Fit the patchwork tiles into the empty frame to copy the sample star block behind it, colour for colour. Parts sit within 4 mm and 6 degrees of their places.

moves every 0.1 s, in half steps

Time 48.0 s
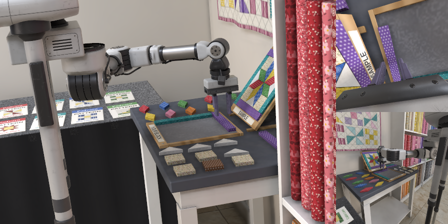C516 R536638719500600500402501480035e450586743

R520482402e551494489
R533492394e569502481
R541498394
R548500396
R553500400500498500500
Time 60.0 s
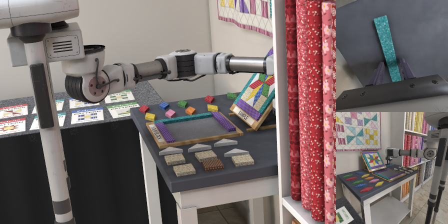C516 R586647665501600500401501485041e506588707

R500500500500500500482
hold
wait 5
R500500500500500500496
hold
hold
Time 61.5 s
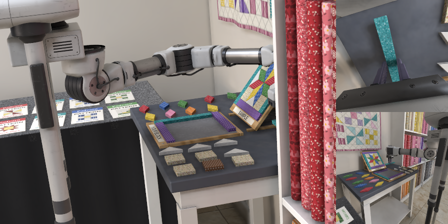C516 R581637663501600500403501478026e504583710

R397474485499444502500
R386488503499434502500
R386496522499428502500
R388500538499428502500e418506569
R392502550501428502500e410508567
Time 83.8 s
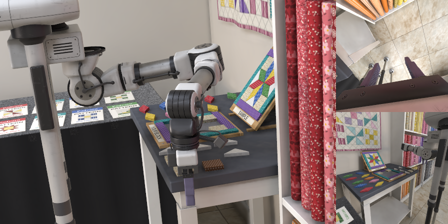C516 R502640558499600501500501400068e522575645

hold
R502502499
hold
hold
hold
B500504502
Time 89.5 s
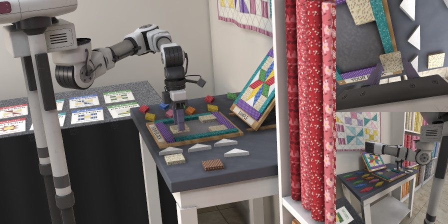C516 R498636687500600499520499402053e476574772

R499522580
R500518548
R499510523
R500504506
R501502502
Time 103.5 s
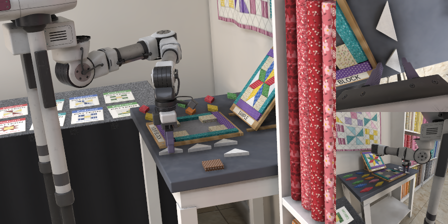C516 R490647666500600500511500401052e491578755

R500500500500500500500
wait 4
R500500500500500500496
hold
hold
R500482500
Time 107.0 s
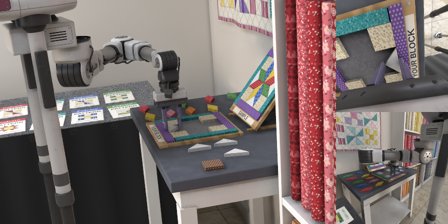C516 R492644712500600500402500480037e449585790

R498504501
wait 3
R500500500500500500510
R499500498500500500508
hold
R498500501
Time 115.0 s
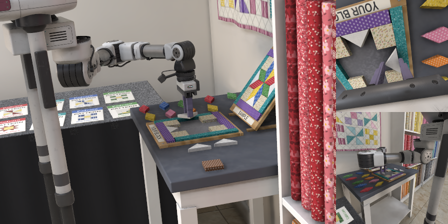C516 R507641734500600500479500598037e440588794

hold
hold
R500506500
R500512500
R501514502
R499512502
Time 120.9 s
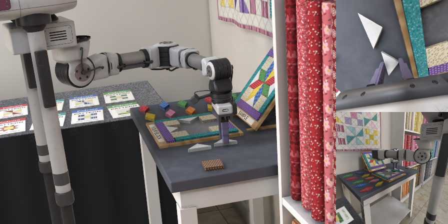C516 R533646674501600500491501600037e492587754

R465462544500496500500e472486544
R438468579501492502500e443492580
R423484598501488502500e422498593
R425498596501486502500e416502588
R447506566501488502500e435506561
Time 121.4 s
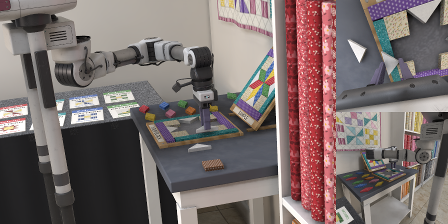C516 R518640693501600500483500599037e476586773

R473506533e467506529
R490506509501496502500
R497504503500498500500
R500500500
hold
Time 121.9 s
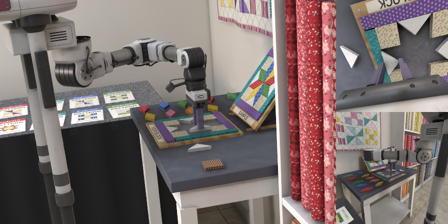C516 R514641698500600500479500598037e472586777

hold
hold
R500506500
R502510499
R501514498
R501514498
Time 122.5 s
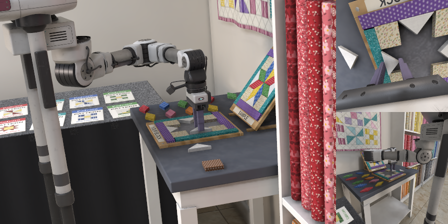C516 R515643697500600500479500598037e472587777

R499510498
R499508498
hold
R501502498
hold
hold
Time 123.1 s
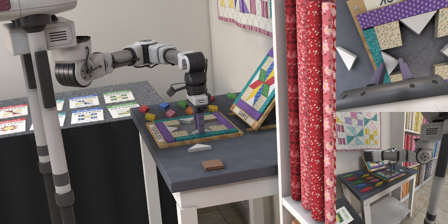C516 R515644697500600500480500598037e472588776

R499500498500500500510
R499500498500500500508
hold
hold
hold
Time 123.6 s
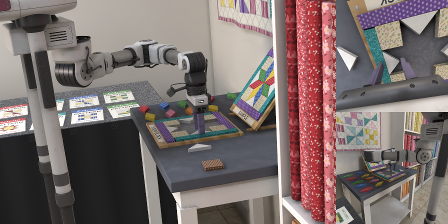C516 R515644697500600500480500598045e473588776

hold
hold
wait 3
R501488498
R500478487500500500507
R494478445500502500500
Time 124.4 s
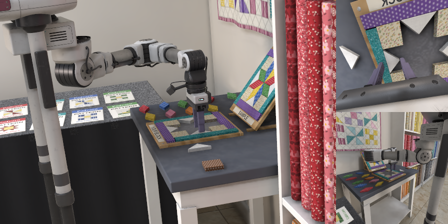C516 R515642696500600500480500598045e474587776

R491484402
R488496378500504500500
R489506380500506500500
R492508417
R496506459
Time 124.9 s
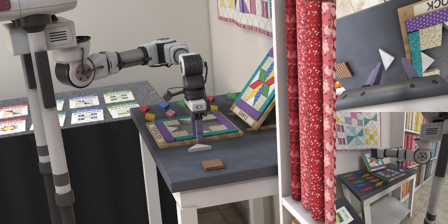C516 R512641669500600501483499599052e491585756

R498504488498502499500
hold
R500500500500500500500
R500500500
hold
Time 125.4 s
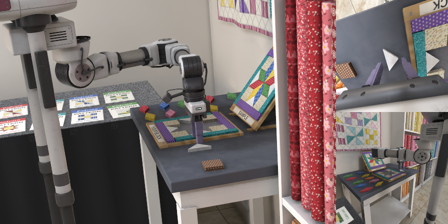C516 R512642667500600500484500599052e492585755

hold
R500514500
R500526500
R500526500e499520502
R500518500
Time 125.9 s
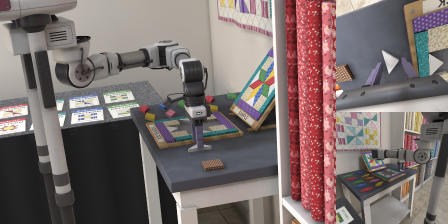C516 R512646667500600500484500599052e492588755

R500510500
R500504500
hold
R500500500500500500482
hold
hold
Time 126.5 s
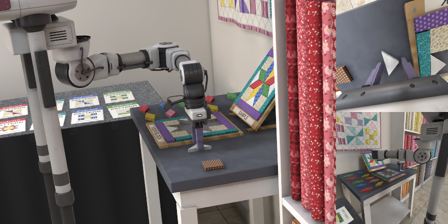C516 R512647667500600500484500599050e491589755

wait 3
R500500500500500500496
hold
hold
R501482502
R502462506
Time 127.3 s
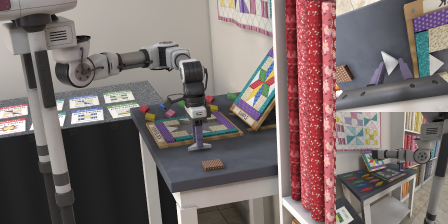C516 R512645667500600500484500599037e491588755

R506454519500490500500
R511458536500478500500
R519468555500460500500
R523480570500444500500
R526490578500434500500
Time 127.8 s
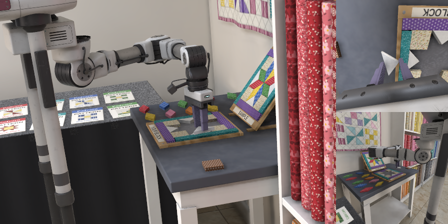C516 R516636681501600500451501587037e485583763

R526496580500430500500
R526500580501430502500e457502544
R526502580501430502500e456506542
R526502578502430499500e459502537
R526502578502430499500e462500532
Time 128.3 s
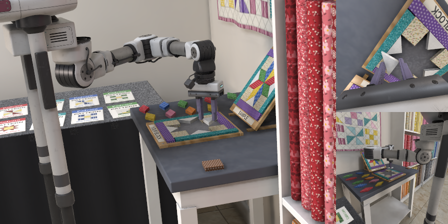C516 R523636702500600500408500540037e474583775

R526508578502430499500
R525516574500432500500
R521518563499438498500
R516518547499448498500
R511514528502466499500
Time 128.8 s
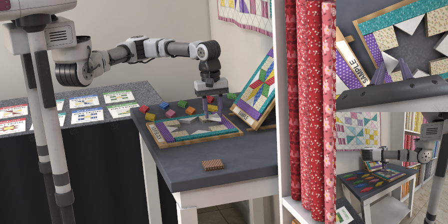C516 R529640719500600500401500485037e465584782

R504508513500482500500
R501504504500492500500
hold
hold
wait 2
R499506498
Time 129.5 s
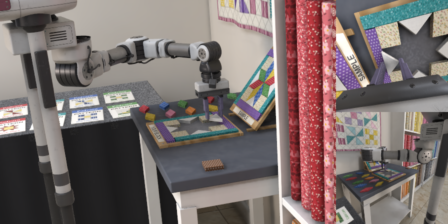C516 R529641720500600500402500479037e465585782

R499512498
R500514500500502500500
R502514501
R504510501
R504508501
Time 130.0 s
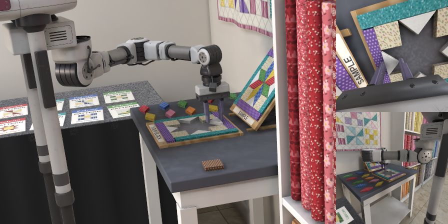C516 R529644720500600500402500480037e465586782

hold
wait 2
R502500499500500500510
R502500499500500500508
hold
hold
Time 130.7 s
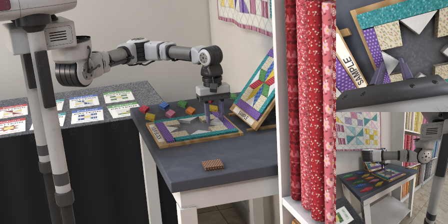C516 R529644720500600500402500480041e465586782

hold
hold
hold
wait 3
R499486502
R500472506500500500507
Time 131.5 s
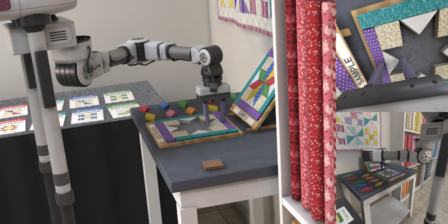C516 R529644720500600500402500480045e465586782

R502464527500502500500
R504468553500506500500
R506476582500510500500
R510484602500514500500e450498528
R511492612500516500500e451506525
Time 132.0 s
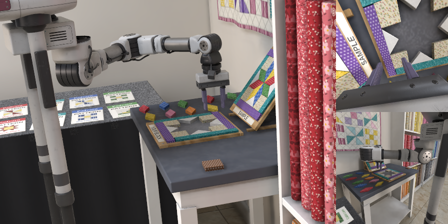C516 R531636736500600500401500487052e457583787

R511498614500516500500
R515500612500516500500
R521502611500518500500
R532502607502518499500
R547504601502518499500
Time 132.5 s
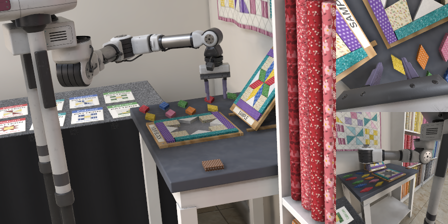C516 R536636766500600500400500503052e449583790

R569510582502518499500
R583516560502516499500
R580522536502514499500
R565522520500514500500
R542518508
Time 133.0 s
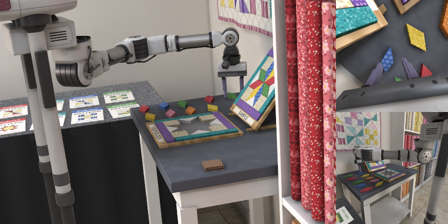C516 R554640781499600499401500517052e464585782

R521512502501504498500
R508506500
hold
hold
hold
hold
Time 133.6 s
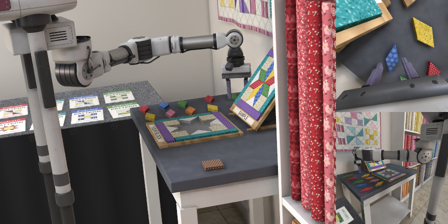C516 R557642781500600500402500519052e467585781

R499512498501502502500
R499524498
R499528498
R500520500
R500510500
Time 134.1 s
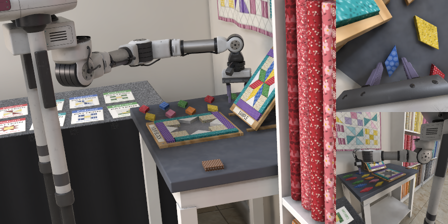C516 R557647781500600500402500520052e467587781

hold
hold
R500500500500500500482
hold
hold
hold
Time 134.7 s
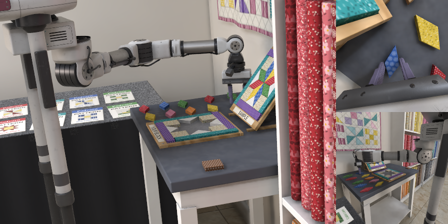C516 R557647781500600500402500520038e467588781

hold
hold
R500500500500500500496
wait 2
R499480498
R493460496
R472450490500502500500
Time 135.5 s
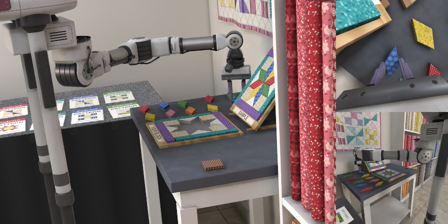C516 R556642780500600500402500520037e466586781

R447454476500506500500
R427466451500512500500
R416478423500516500500e435500534
R424490400498520501500
R437498388498520501500
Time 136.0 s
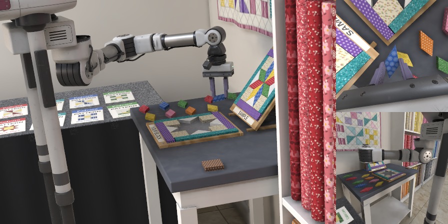C516 R537635762501600501406501533037e452583789

R449502380499520502500
R454504376499520502500
R456510375498522501500
R458516383498520501500
R462522403498518501500
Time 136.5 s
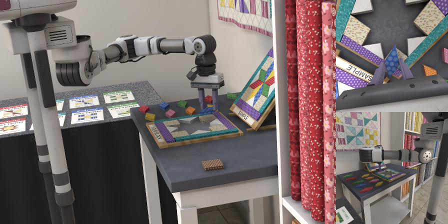C516 R525638731501600501413500550037e455584788

R468522428498516501500
R478518456500510500500
R489510478500504500500
R496504493
hold
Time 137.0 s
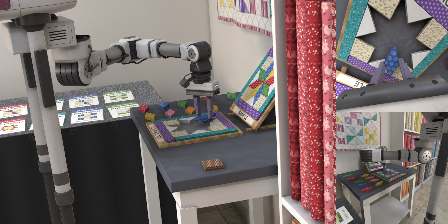C516 R521641722501600500416500555037e458585786

R500500500
R500500500500502500500
hold
hold
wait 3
R500506500500498500500
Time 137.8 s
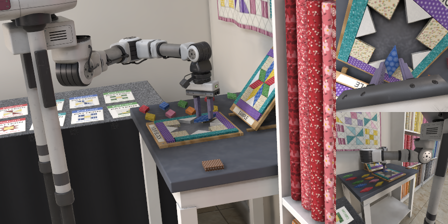C516 R521641722501600500417500556037e457585786

R500512500
R501514502
R501514502
R503510503
R505506503
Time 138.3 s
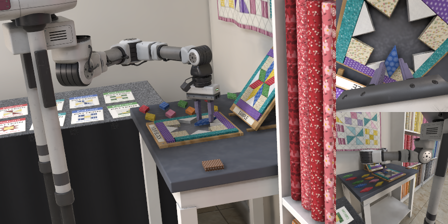C516 R521644723501600500416500555037e457587787

hold
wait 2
R500500500500500500510
R500500500500500500508
hold
hold
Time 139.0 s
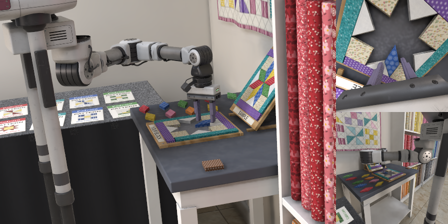C516 R521644723501600500416500555047e458587786

hold
hold
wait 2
R501486502
R502470508500500500507
R511462528500498500500
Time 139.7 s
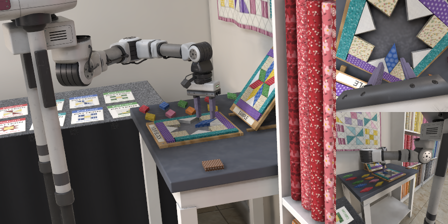C516 R522640724501600500416500555045e457585787

R519466555500494500500
R529474583498490501500e474498512
R536484604500486500500
R537492616500482500500
R538498618500482500500
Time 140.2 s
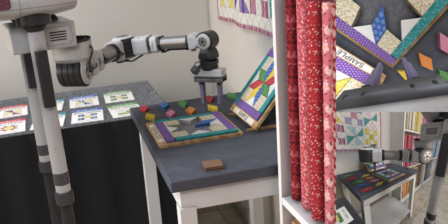C516 R530635750500600499410500544052e451584790

R536500619500482500500
R538500618502482499500
R538500618502482499500
R538500618502482499500
R540502618502482499500
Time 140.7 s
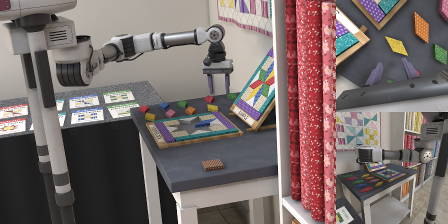C516 R540635782500600499404500529052e450583790

R541504615502482499500
R544512612502482499500
R545520606502482499500
R543526587502484499500
R540526563502486499500
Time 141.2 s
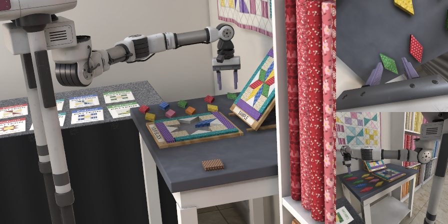C516 R551640809500600499401500513052e463583783

R529518535
R517512514502496499500
hold
R504502499
hold
